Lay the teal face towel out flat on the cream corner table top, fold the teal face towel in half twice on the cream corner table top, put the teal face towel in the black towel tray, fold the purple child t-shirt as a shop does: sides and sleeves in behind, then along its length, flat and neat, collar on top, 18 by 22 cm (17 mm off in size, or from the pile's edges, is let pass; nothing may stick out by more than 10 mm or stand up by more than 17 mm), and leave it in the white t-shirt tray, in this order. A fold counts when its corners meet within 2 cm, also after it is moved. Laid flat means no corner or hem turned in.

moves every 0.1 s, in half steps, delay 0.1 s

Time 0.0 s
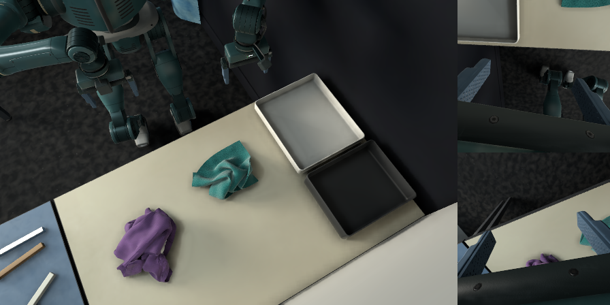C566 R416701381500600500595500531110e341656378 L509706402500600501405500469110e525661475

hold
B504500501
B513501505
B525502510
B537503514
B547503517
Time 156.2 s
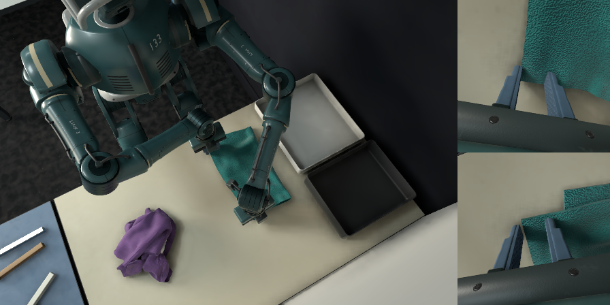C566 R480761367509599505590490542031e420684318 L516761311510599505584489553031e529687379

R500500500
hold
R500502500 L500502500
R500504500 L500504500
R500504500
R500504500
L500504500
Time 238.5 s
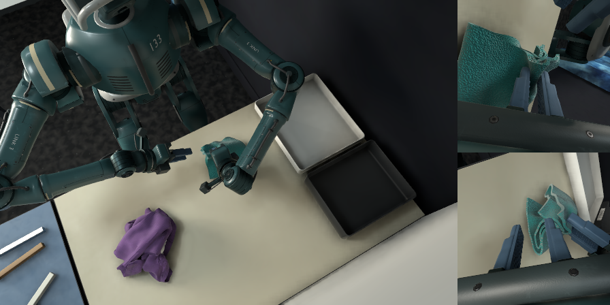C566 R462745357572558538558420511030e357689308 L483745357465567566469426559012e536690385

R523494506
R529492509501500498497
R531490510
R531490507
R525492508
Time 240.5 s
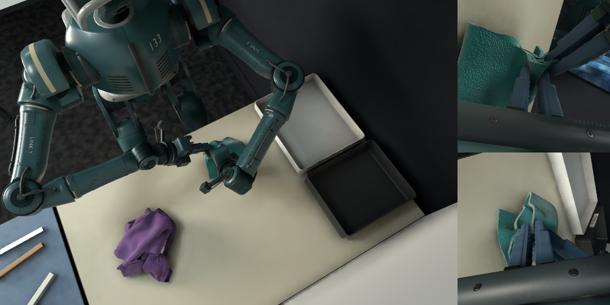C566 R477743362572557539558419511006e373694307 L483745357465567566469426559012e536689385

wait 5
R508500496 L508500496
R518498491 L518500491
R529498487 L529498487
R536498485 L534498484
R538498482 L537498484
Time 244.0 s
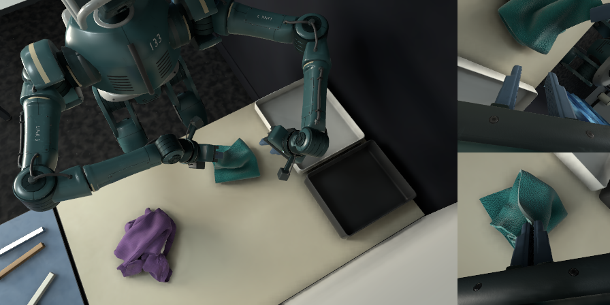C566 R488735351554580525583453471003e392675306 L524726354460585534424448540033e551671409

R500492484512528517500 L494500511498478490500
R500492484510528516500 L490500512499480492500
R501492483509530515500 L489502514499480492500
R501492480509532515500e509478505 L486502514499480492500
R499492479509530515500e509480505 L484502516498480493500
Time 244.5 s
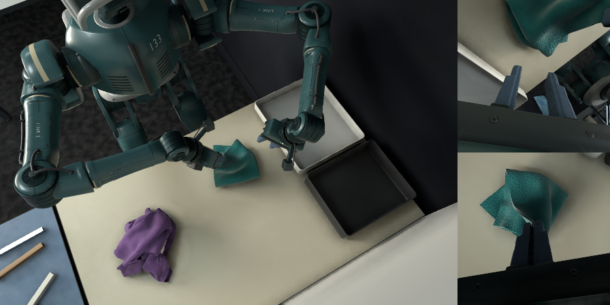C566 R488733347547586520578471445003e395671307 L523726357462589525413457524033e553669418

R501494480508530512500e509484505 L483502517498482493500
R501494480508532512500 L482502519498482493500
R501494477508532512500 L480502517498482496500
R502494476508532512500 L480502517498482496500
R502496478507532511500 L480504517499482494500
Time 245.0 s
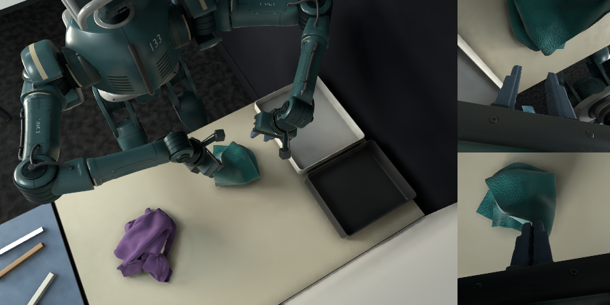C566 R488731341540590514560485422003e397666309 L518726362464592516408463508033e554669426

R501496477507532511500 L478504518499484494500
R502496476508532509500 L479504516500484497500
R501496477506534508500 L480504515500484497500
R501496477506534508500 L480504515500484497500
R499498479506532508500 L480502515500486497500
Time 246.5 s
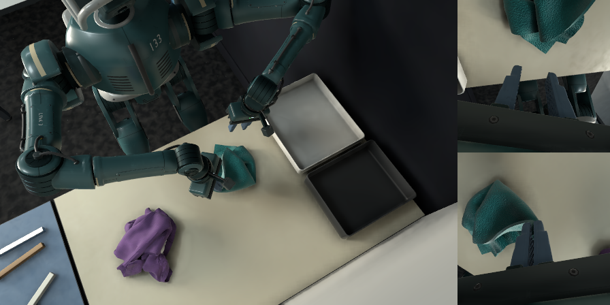C566 R488731324527596500470508405003e401660311 L501730371471596502409473469033e555668434

R497508482504534501500 L479508503500490497500
R497508482504534501500 L477510502501490498500
R497508482504534501500 L479510501503490497500
R497510482504534501500 L479510501503490497500
R497512482506534499500 L479510501500490497500
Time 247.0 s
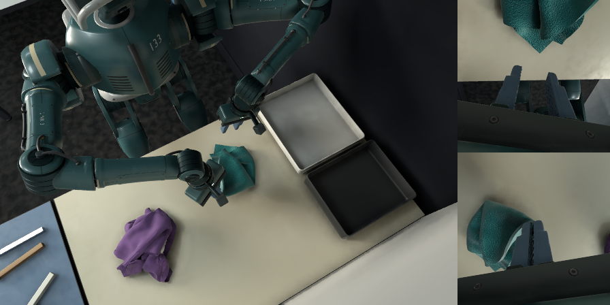C566 R487733318525597496440512421003e402660312 L495733371474597500412477459033e555667430

R496512483506532499500 L479510501500492497500
R496508486503526500500 L483510499503494497500
R498506490503520500500 L487506497
R499504494 L494502498500498500500
R500502497500502500500
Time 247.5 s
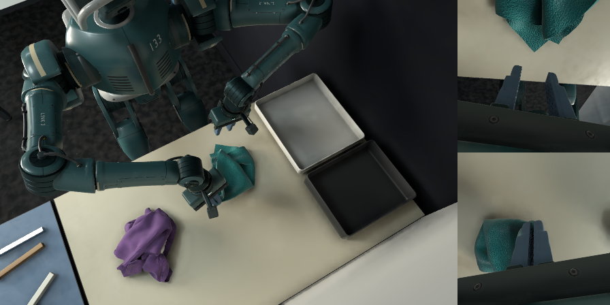C566 R486735314523597493421515440003e402660311 L490735371477597500414480453033e554666425

hold
hold
hold
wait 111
L497502500500506497500
L496504499498512493500
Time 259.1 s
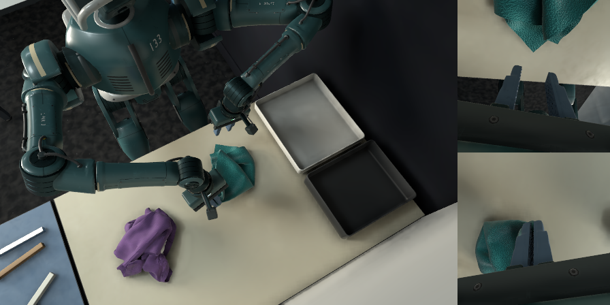C566 R486736314523597493421515440003e402661311 L490735371477597500414479453033e554667425

L494506498495520491500
L494508498496526489500e491490470
L493512496496528489500e490488465
L493518496495528488500
L493522496496528486500
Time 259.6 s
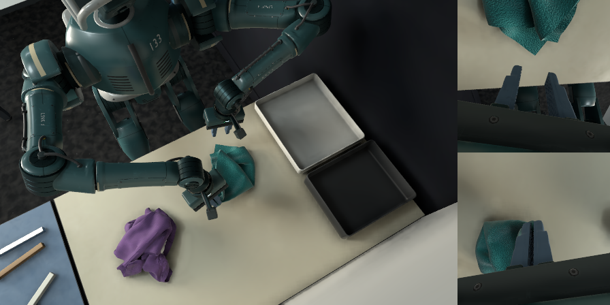C566 R486736314523597493421515440003e402660311 L488737371485599500405486471033e552664418

L494526498497528487500
L494532498499528486500
L494538498499528486500
L495544496499528486500
L497548497499526486500
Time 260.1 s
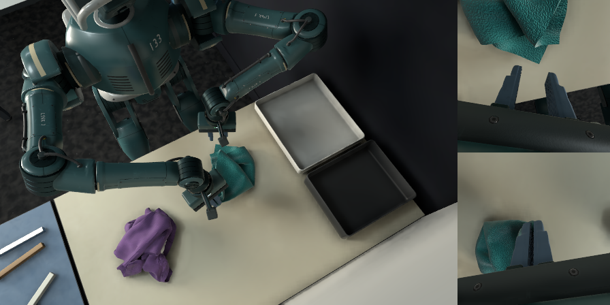C566 R486736314523597493421515440003e402660311 L486747370500600500400500501033e549666406

L498552496499522486500e477518452
L499552494499516489500e478520458
L501544493501512493500e486518470
L502530494501508496500
L501516498
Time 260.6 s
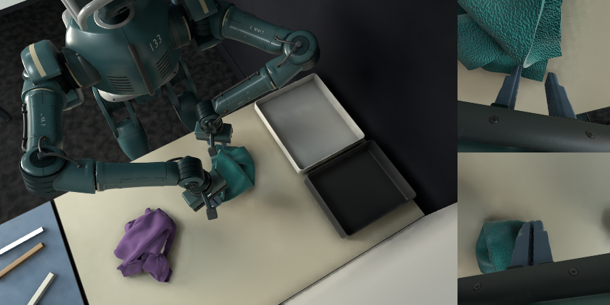C566 R486736314523597493421515440003e402661311 L486760368510600499402510518033e543671395

hold
L500500500
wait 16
L500502500
hold
L500504500
L500504500500500500497
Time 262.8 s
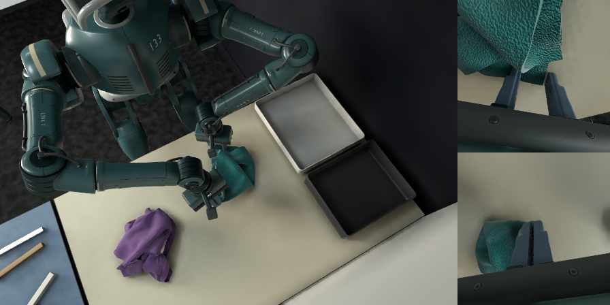C566 R486736314523597493421515440003e402660311 L486762368510599499402510519033e543672394

hold
hold
L500502500
L500502500500500500496
L500502500
hold
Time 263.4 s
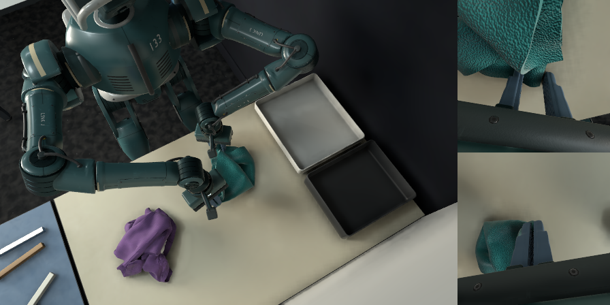C566 R486736314523597493421515440003e402660311 L486762368510599499402510519026e543673394

L500504500
L500504500500500500494
hold
L500502500
hold
L500504500500500500495
hold
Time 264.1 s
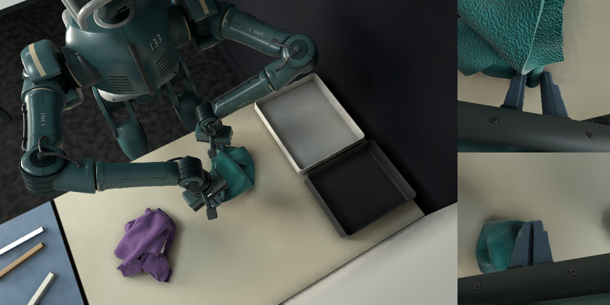C566 R486736314523597493421515440003e402661311 L486762368511599498402511519020e543673394

L499502502502500501494
hold
L499504502500500500497
hold
hold
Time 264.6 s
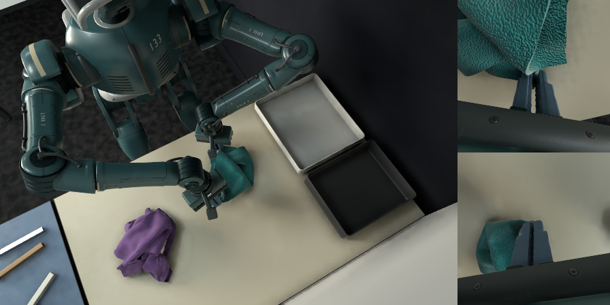C566 R486736314523597493421515440003e402661311 L486762368511599498402511519006e543673394

hold
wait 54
R504498495500502500500 L499488502503496503500
R509496486500506500500 L497472503503492505500
R512492479501506498500 L497452503505488507500
R515486476501506498500 L495438503505484507500
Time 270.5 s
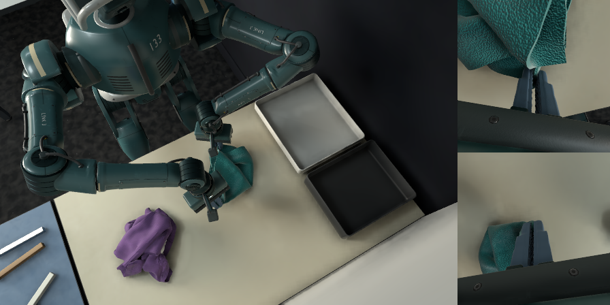C566 R488735312523597493420515442003e403661312 L486758368509600500402509515006e543671395

R515482479501508498500 L493432505505482507500
R517478486 L495434506505482504500
R520472488500504500500 L493434505503480503500e499458517
R522466492498504499500 L493434505500480503500e499460520
R525460495500504497500 L492434506500480503500
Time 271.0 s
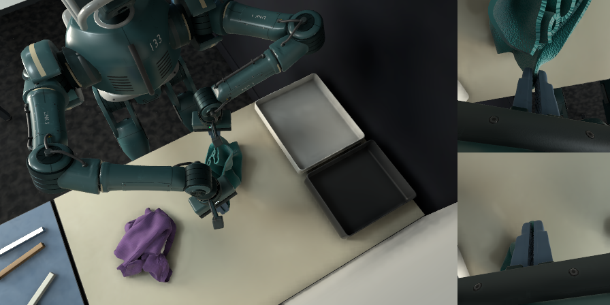C566 R492730308524597493417516446003e405660313 L485741369504600505400504499006e545661401

R530454499500504497500 L492434506500478503500
R530452501500504497500 L493434505502480501500
R532450506498504496500 L496434505500480500500
R532446508498504496500 L498434506500480500500
R534446512498502496500 L499434507502482501500
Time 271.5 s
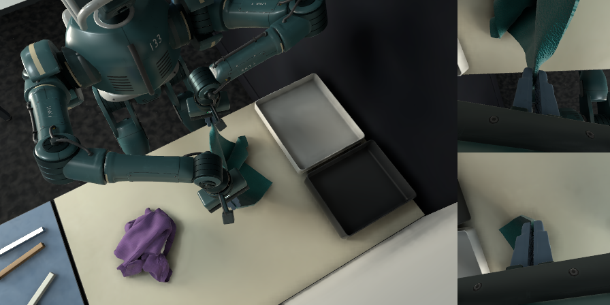C566 R501716308526596491416518449003e411656316 L483720371501600505403502478006e545653407

R535448514498502496500 L505436507503484500500e497468526
R538448513497504495500 L511440509501484498500e496470530
R540448518497504495500 L515444513501484498500
R542448519497502495500 L518446515501486498500
R543448520497502495500 L521448515503488497500
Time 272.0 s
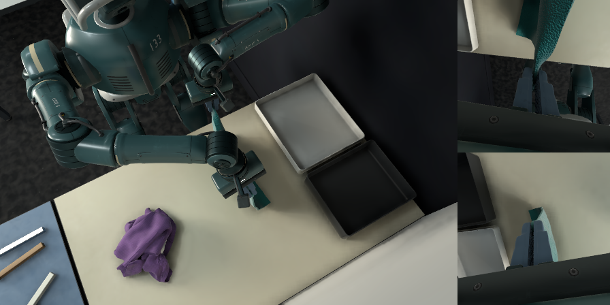C566 R510702311530595488415520451003e419651323 L485705373501600506407503464006e545645415

R543450520497502495500 L524452515503490497500
R542450522497502495500 L526456516503490497500
R540454520498502493500 L526460516503492497500
R533462517497500495500 L521468512501494498500
R524474512498500496500 L514478509501496498500
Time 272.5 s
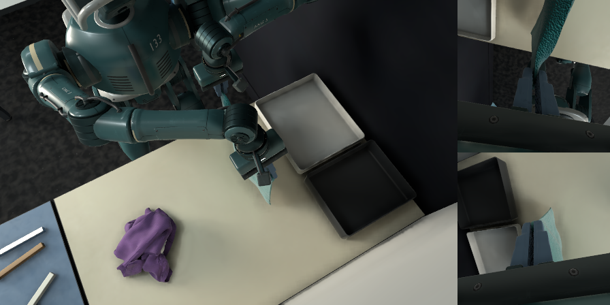C566 R523687318534593485416523452003e429648334 L492690378502600508411506455006e546643424

R513486506 L509490505
R504496501
hold
hold
hold
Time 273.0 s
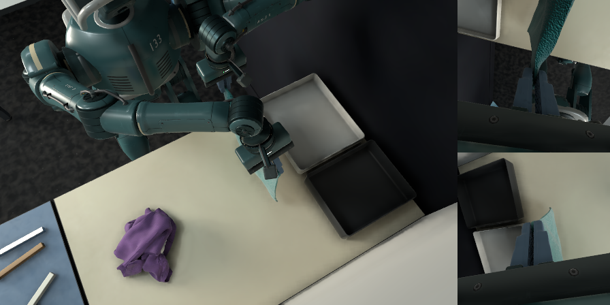C566 R525685319536592484416524451003e432648337 L494688379503600509412506454006e546643426

hold
hold
hold
hold
hold
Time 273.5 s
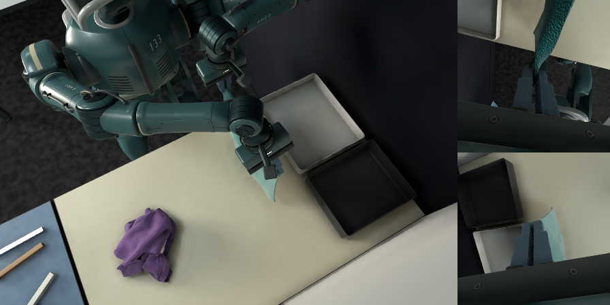C566 R525685319536592484416524451003e432648337 L494688379503600509412507454006e546643426

hold
hold
hold
hold
hold
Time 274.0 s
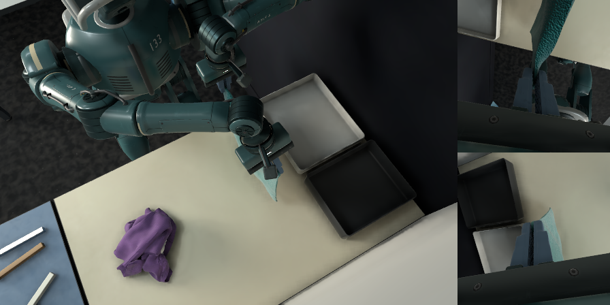C566 R525685319536592484416524451003e432648337 L494688379503600509412507454006e546643426

hold
hold
hold
hold
hold
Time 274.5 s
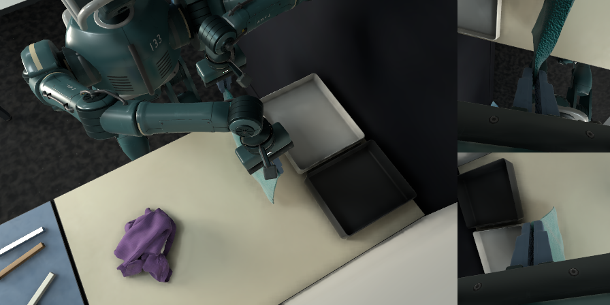C566 R525685319536592484416524451003e432648337 L494688379503600509412507454006e546643426

hold
hold
hold
hold
hold
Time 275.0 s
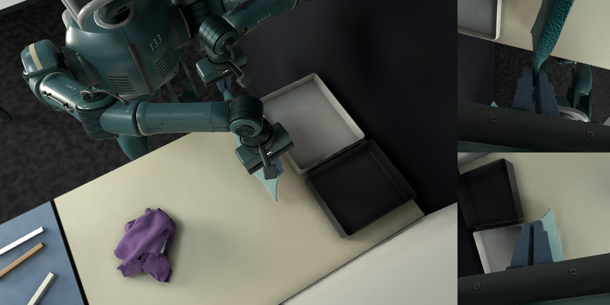C566 R525685319536592484416524451003e432648337 L494688379503600509412507454006e546643426

hold
hold
hold
hold
R486500491499500502500 L485500493499500502500
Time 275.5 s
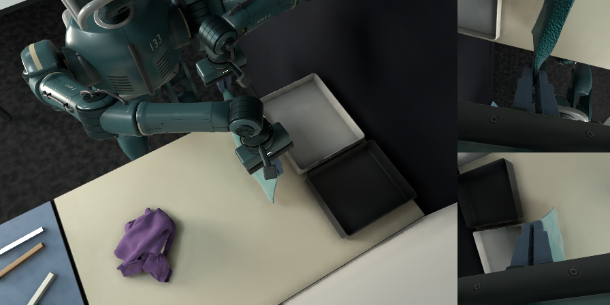C566 R525685319536592484416524451003e432648337 L494688379503600509412507454006e546643426

R472500484499500504500 L469500484497498503500e487482479
R454500475499502507500 L454500475496498502500e480474468
R443500468498502509500 L445500470495500503500e476476457
R438500465498502509500 L437500466495500506500e473478451
R437502466498502509500 L437502466494500508500e471480453
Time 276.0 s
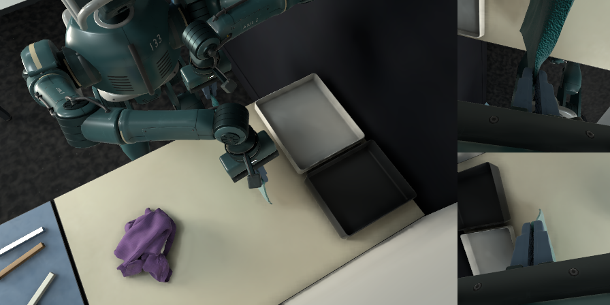C566 R514685313530594483415519452003e425645331 L482688373500600505412503453006e542638419

R437502466500500510500 L437502466494500508500e469482453
R437500466498500512500 L437500466495500506500e466482454
R439500467497502510500 L437500466493500505500
R439502467498502509500 L439500467492500506500
R437502466498502509500e456488484 L437502466494498508500
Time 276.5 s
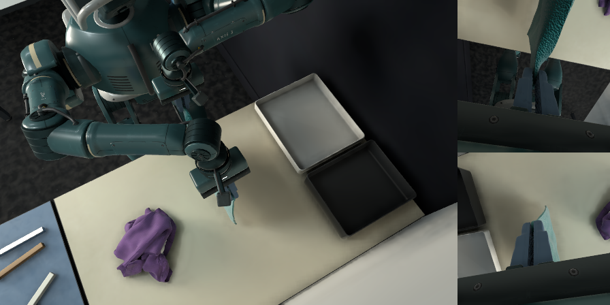C566 R497685304522596480413510452003e412642324 L465689364495600500412495453006e532633405

R437502466500502510500 L437502466495500506500
R439500467498500512500 L439500467493500505500
R440500466497500510500 L439500467493500505500e458488466
R452500473496502507500 L452500473496500505500e465490474
R467502483499502504500 L468502482496500505500
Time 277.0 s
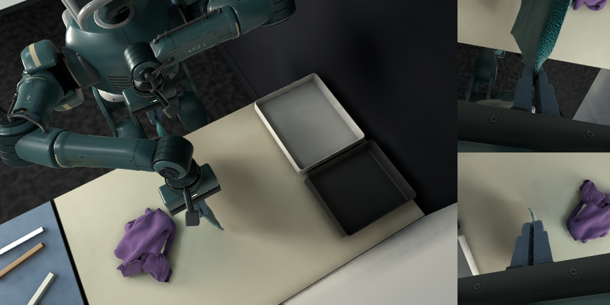C566 R480686294513597479412502453003e400640319 L448689355490599495412488453006e521630394

R493508496500500503500 L493508496499500502500
R516518508 L514516509
R533528517501500498500 L533526517503500500500
R543536523502500494500 L542536524505500497500
R545538524502498494500 L546538525505500497500
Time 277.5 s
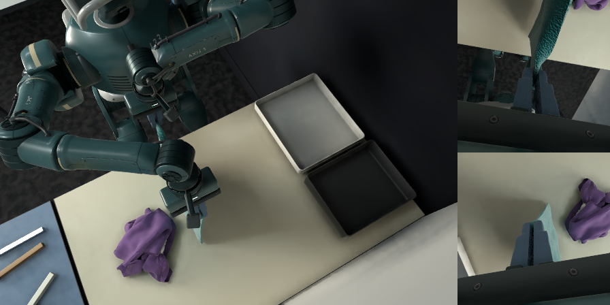C566 R482691296513597479412501453003e400641319 L450694356489599495412488453006e521631393

R545538524502498494500 L546538525505500497500
R546538525502500494500 L545538527505500497500e532516521
R545538524502500494500 L545538524505500497500e529514521
R545538524502500494500 L545536524505500497500e531518523
R546538523504500495500 L545538524505500497500e531520523
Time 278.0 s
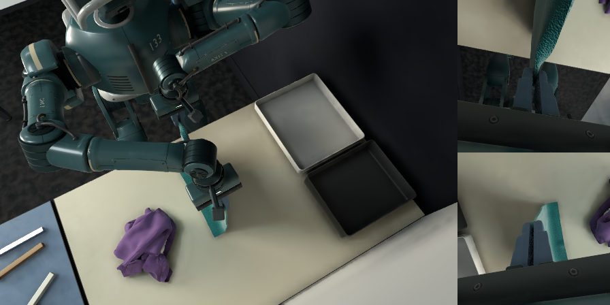C566 R494701302518597482412508452003e409647319 L462704363492600500412493453006e530636398

R546538523502498494500 L544538526505500497500
R545538524502498494500 L544538526505500497500
R543538523502500494500 L545536524
R545538524502500494500 L545536524504500498500
R546538525504498493500 L545538524505500497500
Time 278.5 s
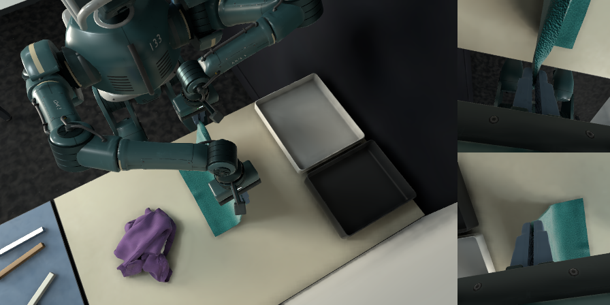C566 R507712309523596485413513452003e418654322 L475715369495600504412497453006e539643405

R543538523504498493500 L545538524505500497500
R543538523504500493500 L545538524504500498500
R545538524502500494500 L545536524504500498500
R545538524502500494500 L544536526505502497500e519520534
R543536523504500493500 L541536523e516516534
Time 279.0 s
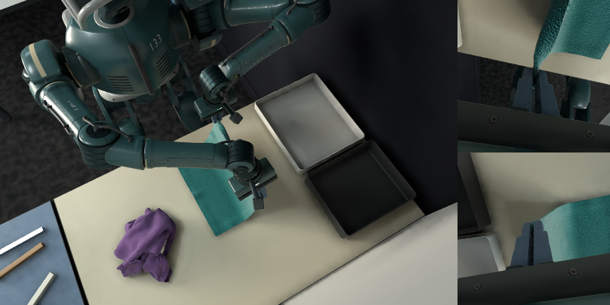C566 R520723316528595488415519452003e428662326 L488726376497600509412501453006e547651414

R534530518502498494500 L533528517501500498500e513516529
R525522513501498496500 L525520513503500500500e509514520
R512510507 L512510507e505510509
R504502501 L503504503
L500500500
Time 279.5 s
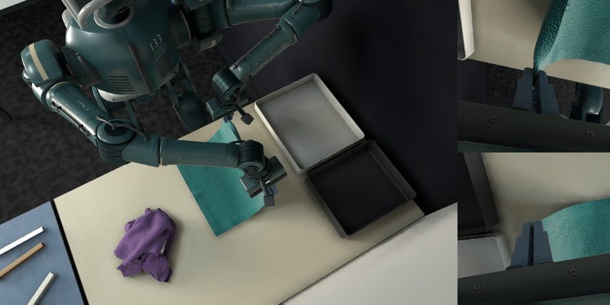C566 R526729319532594490416523451003e434668331 L494732380498599511412503453006e550655421

R500500500
hold
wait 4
R489500494503500497500 L489500494
R479502488504500495500 L478502489497498500500
R465502479505500494500 L466504482496498502500
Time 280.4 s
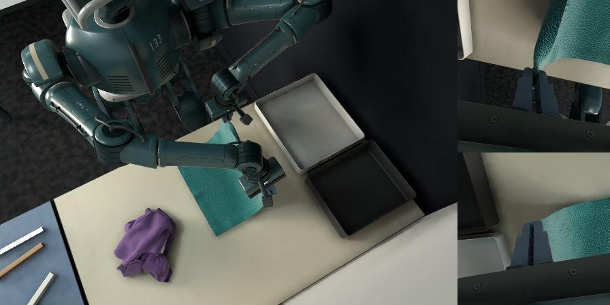C566 R525729319533594491416525452003e433668330 L493732379498599510412503453006e550655420

R458504476505500494500 L458504478493500505500
R454506475506498492500 L454506475493500505500
R455510476506498492500 L455508473495500506500
R455512476506498492500 L456510474494500508500
R455514476508498491500 L459512477492498506500
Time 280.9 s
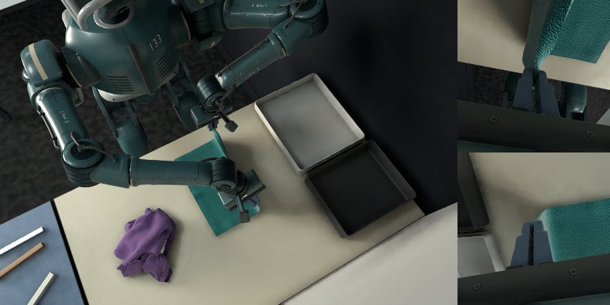C566 R513730312540592496418533452003e419667318 L481733372493600505412496453006e546654408

R457518477508498491500e445508470 L459516477492498506500e482500462
R458522476506498492500 L461520478492498506500
R461526478506498492500 L465524479492498506500
R463530479508496491500 L467526480493498505500
R463532479506496492500 L467528480493498505500
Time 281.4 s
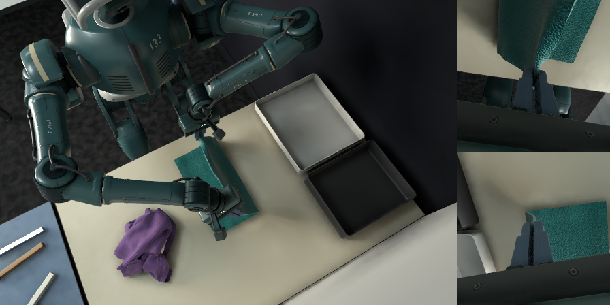C566 R502736306547588502423543453003e404670310 L470739367488599498413488452006e541656398

R464534481506498492500 L467530480492500506500
R467536483506498492500 L468534482492500506500
R470538483505498491500 L470536483495498506500
R470542483505498491500 L472538484495498506500
R473544486505498494500 L473538486495500506500
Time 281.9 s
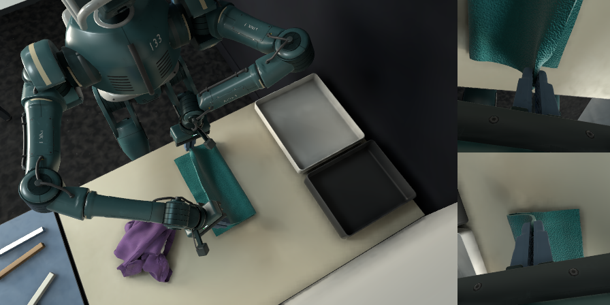C566 R492746301554584508427551454003e392679306 L461748361483598492415481451006e537663388

R476546488505498494500 L476542485495500506500e482528475
R479546491505498494500 L479542488496498505500e485526477
R484540492 L484534492496498505500
R489528494500500497500 L489524494
R495514496500500497500 L495512496
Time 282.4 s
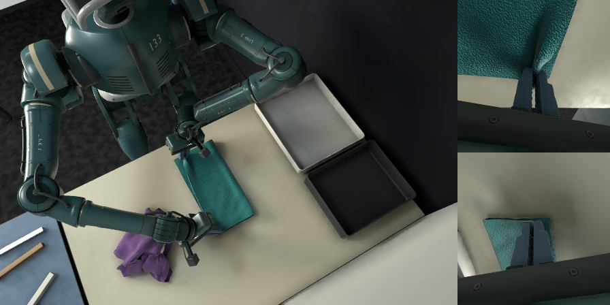C566 R487758298558581512431556455003e385689306 L456759358478597488416475452006e533671382

hold
R498502499
L500500500
R500502500500500500510 L498500499499500502510
R500500500500498503509
R500500500500498503510 L496498499500502503522
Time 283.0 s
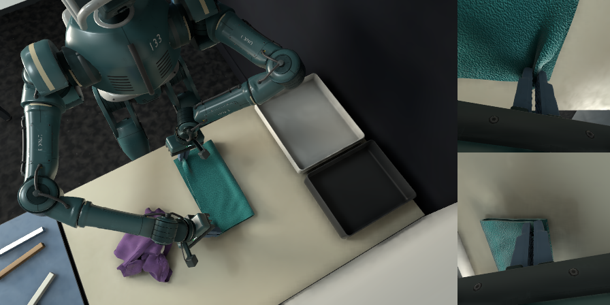C566 R486759298559580512431557455006e385690306 L455759358478597487416475452008e533672382

R497498497 L494498498
R493496496500500500506 L495498496500500500522
R487494494 L497498497
R482490490500500500504 L497498497
R479484488 L497496497
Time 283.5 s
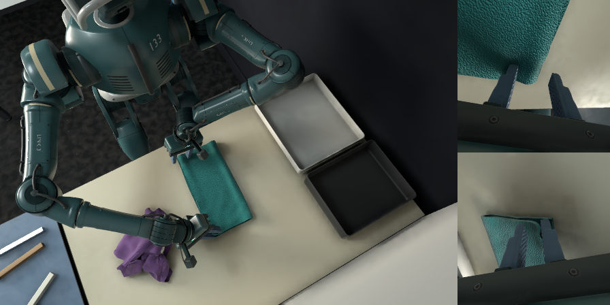C566 R485758297558581513431556455020e383690306 L454759357477596487416474452046e532672381

R476480485499500502506 L498490499
R480472489498502506500 L500476500501504498500
R488464493500506510500 L500466500501506496500
R494468498501510511500 L503468500499508494497
R499478502503512513504 L507476498499512494495
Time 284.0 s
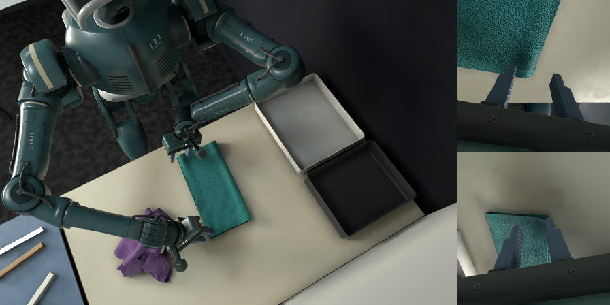C566 R479751294555583511428553456030e379684305 L454754357478597488415475454046e532669381

R502478504504518514500 L509472495501516493500
R503474505506522515500 L511466493500518490500
R502476507506518515500 L509470495499516492500
R502482504504514511500 L507478498499514494500e495478503
R502490501501508506500 L504490498e496486502
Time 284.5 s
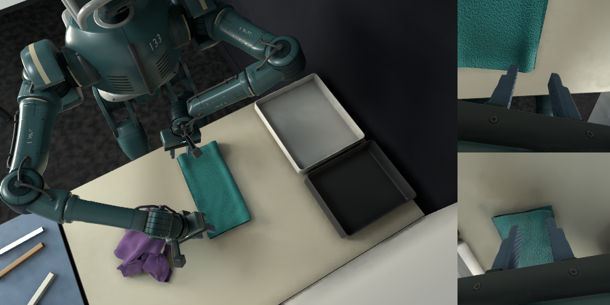C566 R480745295546589507417546469034e383676305 L456746356483598491408481466041e531662382

R500498500500502503503
hold
R500500500
hold
hold
hold
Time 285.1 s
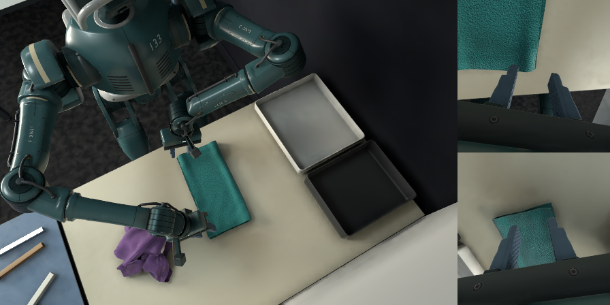C566 R480743295542590506413542473037e385674305 L456744356484598491406482470041e530660382

R500500500504506501500 L512498495500508500500
R500500500507512504500e510494500 L526494490497516500497
R502502501512520507500 L543494486497522500500
R502502501514524509500 L552494481496528499500
R500502503514526511500 L556494476494532501500
